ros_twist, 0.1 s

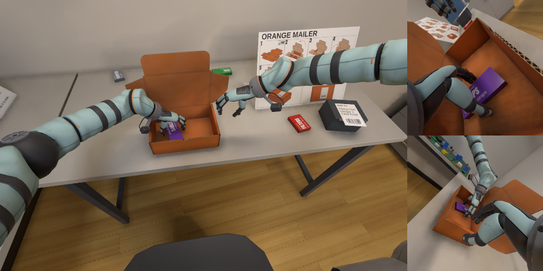R 528 -162 138, 6 20 -98, 25 94 21, 35, tips 12 15 104, 18 64 106, 3 63 105. L 574 32 16, 0 0 -100, -26 97 0, 69, tips 13 2 104, 18 -80 105, 3 -80 105. Base. Head -8 49. Camera 113 -12 588, 59 -10 -80, -15 -99 1

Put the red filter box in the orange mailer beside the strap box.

right_twist: {linear: {x: 0.000, y: 0.000, z: 0.000}, angular: {x: 0.00, y: 0.00, z: 0.00}}
right_gripper: {position: 0.036}
right_thumb: {thumb_x: 0.000, thumb_y: 0.000, thumb_z: 0.000}
right_index: {index_x: 0.000, index_y: 0.000, index_z: 0.000}
right_middle: {middle_x: 0.000, middle_y: 0.000, middle_z: 0.000}
left_twist: {linear: {x: 0.000, y: 0.000, z: 0.170}, angular: {x: 0.00, y: 0.00, z: 0.00}}
left_gripper: {position: 0.070}
left_thumb: {thumb_x: 0.000, thumb_y: 0.000, thumb_z: 0.000}
left_index: {index_x: 0.000, index_y: 0.000, index_z: 0.000}
left_middle: {middle_x: 0.000, middle_y: 0.000, middle_z: 0.000}
cmd_vel: {linear: {x: 0.000, y: 0.000}, angular: {z: 0.00}}
head: {pan: 0.00, tilt: 0.00}
